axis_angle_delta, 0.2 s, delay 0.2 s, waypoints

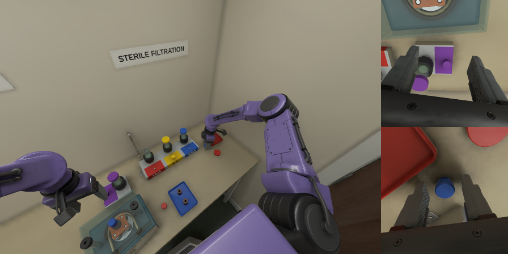R 534 -399 24, 4 9 -100, -91 41 0, 46. L 403 175 231, 0 0 -100, 5 100 0, 68. Base. Camera 122 -41 695, 63 -36 -69, -50 -87 0

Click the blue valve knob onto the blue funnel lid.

right position: 0.0 0.0 0.0; rotation: 0.64 0.27 -0.72 0.4; gripper: 1.5
left position: 0.0 0.1 0.0; rotation: -0.60 0.51 -0.62 0.3
base: 0.0 0.0 0.0
